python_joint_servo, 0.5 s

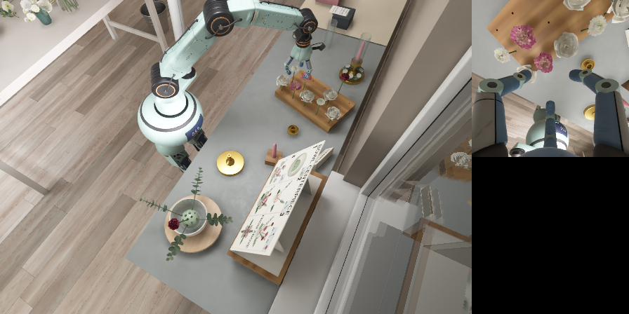R joints -40 35 71 -4 69 124, 458 379 256, 1 0 -100, 13 -99 0, 69, tips 0 -43 147, 37 21 147, -37 21 147. Torso joints 303. Base. Camera 760 -616 1236, -30 40 -87, 87 49 -7
arm.servo_j([-0.698, 0.614, 1.244, -0.074, 1.199, 2.164])
arm.gripper.move(0.069)
arm.move_thumb(0.000, -0.043, 0.147)
arm.move_index(0.037, 0.021, 0.147)
arm.move_middle(-0.037, 0.021, 0.147)
torso.move(0.303)
base.move(0.000, 0.000, 0.000)

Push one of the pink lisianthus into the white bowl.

arm.servo_j([-0.780, 0.871, 0.916, -0.075, 1.267, 2.240])
arm.move_thumb(0.000, -0.042, 0.147)
arm.move_index(0.038, 0.021, 0.147)
arm.move_middle(-0.036, 0.021, 0.147)
